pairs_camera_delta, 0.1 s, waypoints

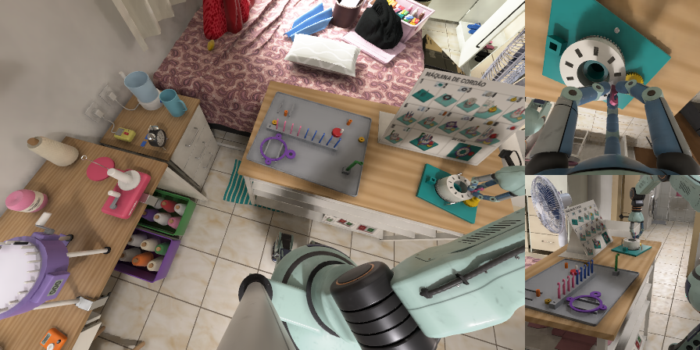R 786 55 644, -2 37 93, 86 49 -17, 10, tips 0 -12 146, 12 7 146, -11 7 146. Base. Camera 704, 0 -36 -93

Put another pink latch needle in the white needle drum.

position x=+0 y=+0 z=+0 rotation rx=+0.6 ry=+0.5 rz=-0.1 grip=+4 thumb thumb_x=+0 thumb_y=-3 thumb_z=+1 index index_x=+2 index_y=+0 index_z=+0 middle middle_x=-2 middle_y=+1 middle_z=+0
